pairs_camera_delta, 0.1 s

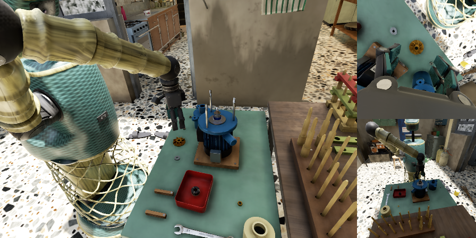R -11 7 829, 12 81 57, -25 -53 81, 80. Camera 597, -13 -81 -57

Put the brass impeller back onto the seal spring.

position x=+5 y=+33 z=+23 rotation rx=+0.1 ry=+0.1 rz=-0.2
